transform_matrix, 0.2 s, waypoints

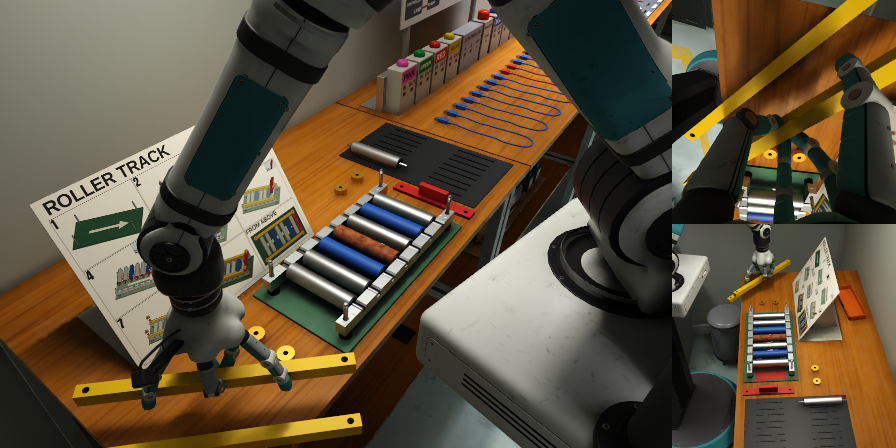R 371 367 78, -1 -1 -100, 84 -54 0, 15, tips 0 -17 146, 89 -29 145, 8 12 145, -8 12 146, -89 -29 145. Base. Camera -41 501 662, 60 -50 -63, -65 -76 -1
matrix: 0.539 0.843 -0.005 0.371 0.842 -0.539 -0.008 0.367 -0.010 0.000 -1.000 0.078; gripper: 0.015; thumb: 0.000 -0.017 0.146; index: 0.089 -0.029 0.145; middle: 0.008 0.012 0.145; ring: -0.008 0.012 0.146; little: -0.089 -0.029 0.145
base: 0.000 0.000 0.000

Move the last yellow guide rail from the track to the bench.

matrix: 0.538 0.843 -0.004 0.371 0.843 -0.538 0.000 0.366 -0.002 -0.003 -1.000 0.038; gripper: 0.017; thumb: 0.000 0.017 0.119; index: 0.090 -0.029 0.145; middle: 0.002 -0.015 0.127; ring: -0.002 -0.017 0.127
